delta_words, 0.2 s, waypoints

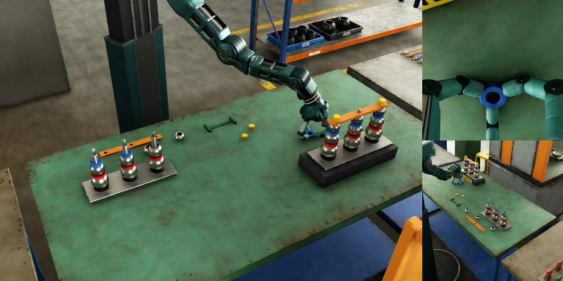R 363 989 1289, 0 100 0, -96 0 28, 29, tips 0 -22 135, 20 12 135, -20 12 135. Base. Camera 1806, 0 62 79, 100 0 0

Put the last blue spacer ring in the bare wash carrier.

R right 0 close 16t500512492i482490487m518490487 B500500500
